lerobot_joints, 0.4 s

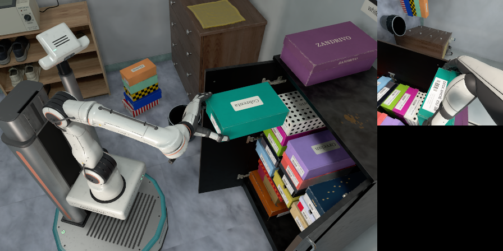R joints 6 -15 110 -81 -96 43, 519 204 989, 74 52 -43, -58 81 0, 136, tips 22 -25 169, 30 159 171, 6 158 172, -17 164 163, -40 150 144. Torso joints 176. Base. Camera 613 -553 1870, -17 62 -77, 96 26 0
{"j1.pos": 5.5, "j2.pos": -15.3, "j3.pos": 109.9, "j4.pos": -80.8, "j5.pos": -95.6, "j6.pos": 43.4, "grip.pos": 100, "thumb_x.pos": 22.5, "thumb_y.pos": -25.4, "thumb_z.pos": 168.8, "index_x.pos": 30.1, "index_y.pos": 159.3, "index_z.pos": 170.5, "middle_x.pos": 6.0, "middle_y.pos": 158.5, "middle_z.pos": 171.8, "ring_x.pos": -16.8, "ring_y.pos": 164.3, "ring_z.pos": 163.5, "little_x.pos": -39.7, "little_y.pos": 149.9, "little_z.pos": 144.1, "t1.pos": 176.1, "forward.pos": 0.0, "left.pos": 0.0, "turn_left.pos": 0.0}

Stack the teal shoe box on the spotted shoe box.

{"j1.pos": 0.7, "j2.pos": -9.5, "j3.pos": 105.8, "j4.pos": -82.6, "j5.pos": -87.8, "j6.pos": 39.8, "grip.pos": 100, "thumb_x.pos": 15.7, "thumb_y.pos": 5.7, "thumb_z.pos": 174.8, "index_x.pos": 29.1, "index_y.pos": 137.7, "index_z.pos": 177.1, "middle_x.pos": 5.1, "middle_y.pos": 148.9, "middle_z.pos": 173.0, "ring_x.pos": -14.3, "ring_y.pos": 151.4, "ring_z.pos": 168.4, "little_x.pos": -40.1, "little_y.pos": 151.6, "little_z.pos": 142.9, "t1.pos": 176.1, "forward.pos": 0.0, "left.pos": 0.1, "turn_left.pos": 0.0}
